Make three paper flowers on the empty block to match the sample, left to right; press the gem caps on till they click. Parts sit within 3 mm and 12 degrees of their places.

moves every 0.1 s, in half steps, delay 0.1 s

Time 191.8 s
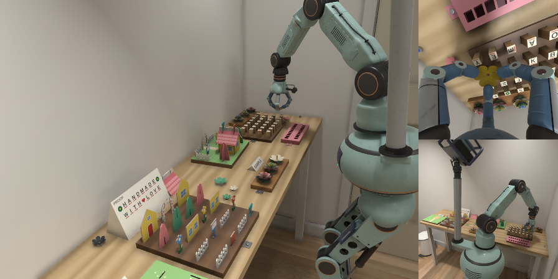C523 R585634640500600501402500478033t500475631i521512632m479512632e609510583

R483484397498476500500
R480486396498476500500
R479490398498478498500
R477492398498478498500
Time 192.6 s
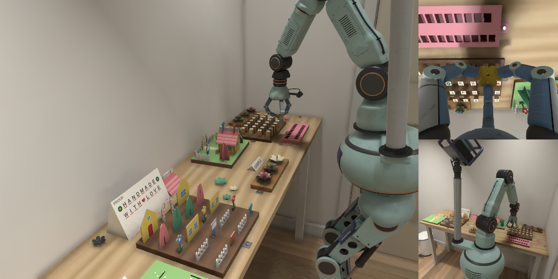C523 R575629595500600500416500445033t500475631i521512632m479512632e607494558

R469502399498478500500
R467506399498478500500
R467510399498476500500
R465514402498476500500
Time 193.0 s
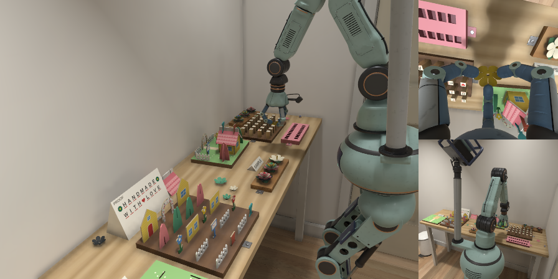C523 R568629573501600501427501431033t500475631i521512632m479512632e604491548

R467516401498476500500
R465520402498476502500
R468524405498478500500
R473526415498480500500
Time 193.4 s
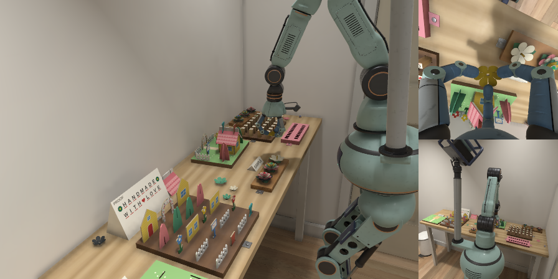C523 R561633551500600501441501419033t500475631i521512632m479512632e598492540

R478526426498482500500
R485520447498488500500
R491514465498492500500
R496506482
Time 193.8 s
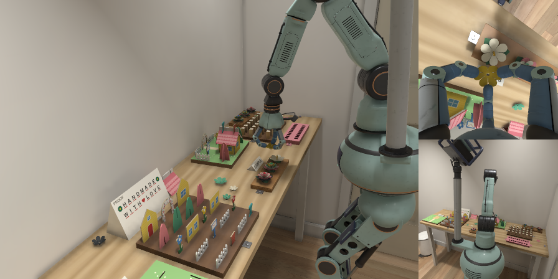C523 R556638536501600501452501412033t500475631i521512632m479512632e591496533

hold
hold
hold
R512504502
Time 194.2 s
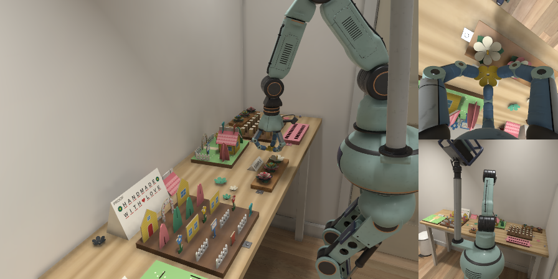C523 R555639533500600500454500411033t500475631i521512632m479512632e590496532

R527506503
R533510502
R531516502
R518518502
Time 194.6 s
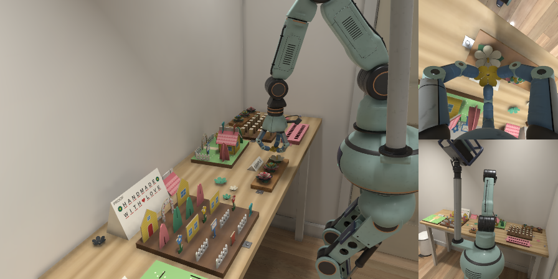C523 R560640534500600500454500411033t500475631i521512632m479512632e591496533

R506518499
R502516500
R500514500
R500514500
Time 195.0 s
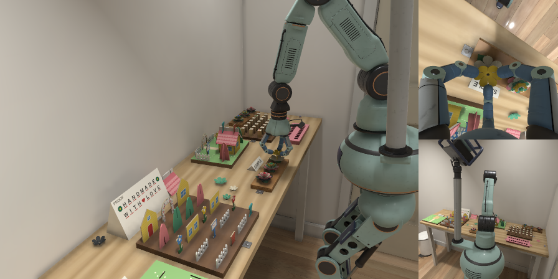C523 R562644534501600500454500411033t500475631i521512632m479512632e588498533

R500514500
R498516500
R498516500t500500501
Rt500500501i499500500m501500500
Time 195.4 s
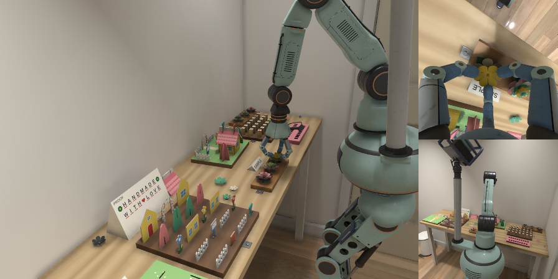C523 R562647534501600500454500411033t500475631i521512632m479512632e585500534

R500500500500500502500t500499500i501501500m499501500
Rt500497499i503502500m497502500
hold
Rt500498500m497501500
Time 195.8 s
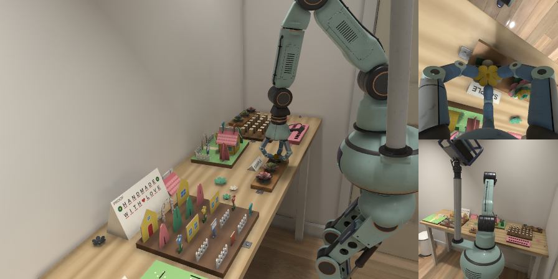C523 R562648534500600500454500411036t500473632i522513632m478513632e584501534

Rt500499501i502501501
hold
Rm499501501
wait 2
R500490500
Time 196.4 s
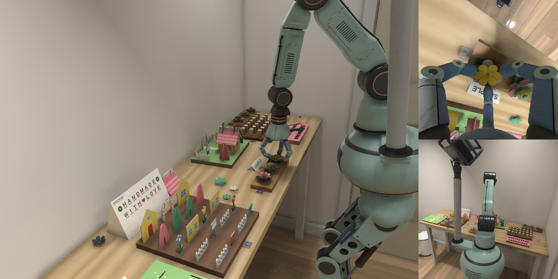C523 R562648534500600500454500411042t500471632i525514633m475514633e584501534

R500478500t500501500i499500500m501500500
R492466501500506500500t500503500i497498499m503498499
R480454503500514500500t500501500i500499500m501500500
R462442503500520500500t500502500i497498499m503498499
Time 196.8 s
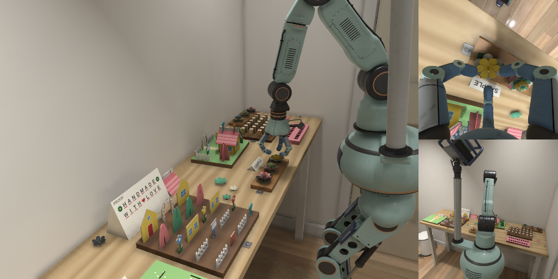C523 R561642534500600500451500413038t500473632i523514632m476514632e588498533

R444436505500528500500t500500501i500500501m500500501
R430436507500532498500m500500501
R424442508498532498500i501501500m499500500
R424458508498530500500
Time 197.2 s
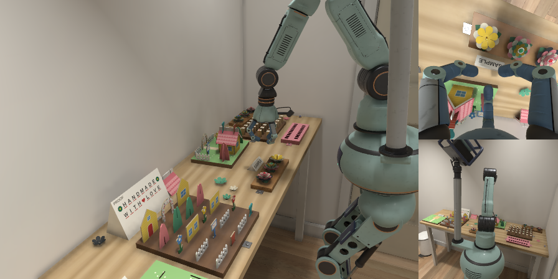C523 R548628535500600500434500425038t500473633i523513633m477514633e595493532

R432476507500526502500
R448492505500518500500
R466500504500512500500
R482502504
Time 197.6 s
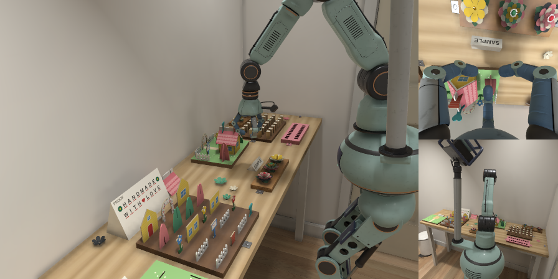C523 R535624537501600500422500438038t500473633i524514632m477513632e592495532

hold
hold
hold
B500501500
B500503500
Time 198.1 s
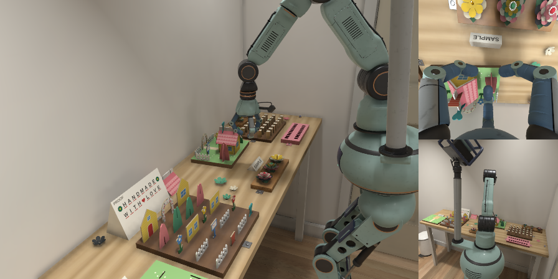C523 R534624537500600500421500439038t500473633i524514632m477513632e591496533

R500500498 B500505500
B500508500
B501510500
B501513500
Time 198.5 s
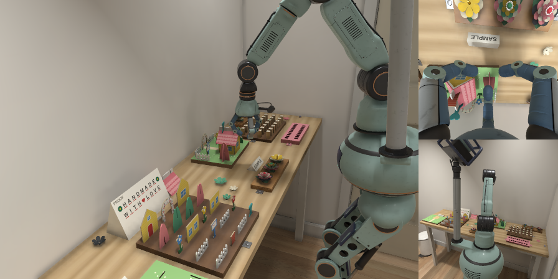C523 R533624535500600500421500439038t500473633i524514632m477513632e590496531

B501516500
B501518500
B501520500
B501522500
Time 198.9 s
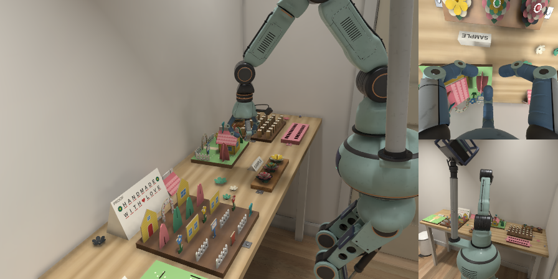C523 R529624529500600500421500439038t500473633i524514632m477513632e586496525

B501525500
B501527500
B501529500
B502531501
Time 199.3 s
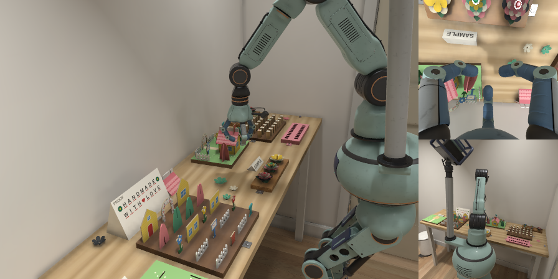C523 R524624520500600500421500439038t500473633i524514632m477513632e581496516

B502532501
B502533500
B502535500
B502537500
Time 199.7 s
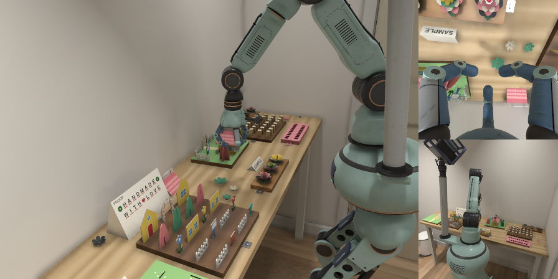C523 R517624508500600500421500439038t500473633i524514632m477513632e574496504

B502537500
B502538500
B502539500
B502539500
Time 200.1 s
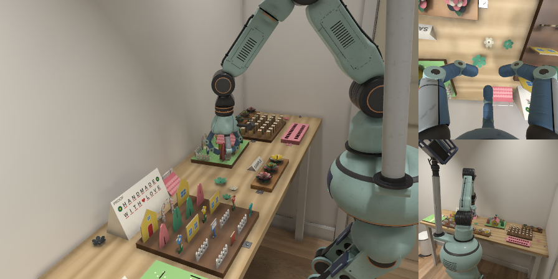C523 R509624494500600500421500439038t500473633i524514632m477513632e566496489

B502539500
B502540500
B502540500
B501540501
